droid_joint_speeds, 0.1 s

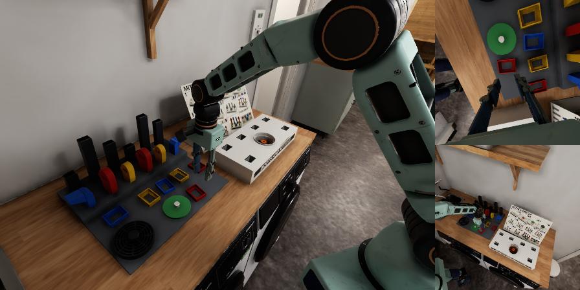R joints -48 38 -19 94 15 50 78, 471 294 104, 1 0 -100, 82 57 1, 40. Torso joints 425. Base. Camera -52 450 604, 76 -29 -58, -29 -95 9

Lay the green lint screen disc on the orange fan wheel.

[-0.38, 0.13, 0.05, -0.17, 0.00, 0.04, 0.45, 0.71, 0.000, 0.000, 0.000, 0.00]
